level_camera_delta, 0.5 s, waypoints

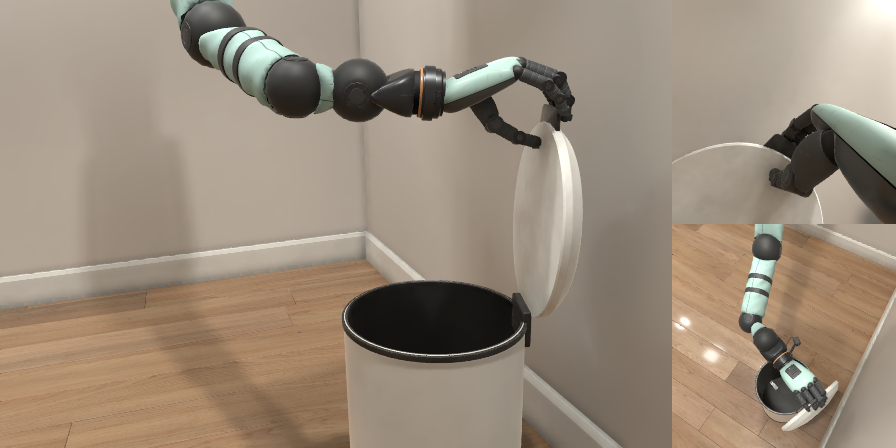R 255 94 739, 74 67 -6, 67 -74 -5, 29, tips 15 24 124, 22 67 124, 5 70 124, -13 67 122, -33 68 109. Base. Camera 688, -1 27 96, 100 5 0

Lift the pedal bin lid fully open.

R501500501500501500481t501506499i500495500m500496500r500495500l501495500 B500500500
